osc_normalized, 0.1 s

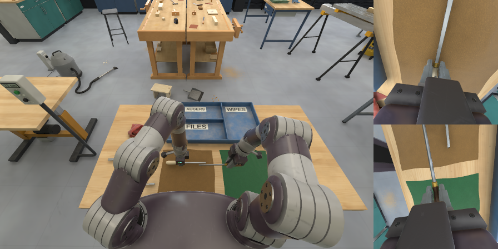R 331 -227 922, -11 26 -96, 99 1 -11, 19. L 378 33 835, -1 0 -100, -100 0 1, 19. Base. Head 0 52. Camera 18 -1 1668, 61 0 -79, 0 -100 0

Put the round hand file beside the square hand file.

[0.000, 0.000, 0.000, 0.000, 0.000, 0.000, 0.99, 0.000, -0.012, -0.027, 0.000, 0.000, 0.000, 1.00, 0.000, 0.000, 0.000, 0.000, 0.000]
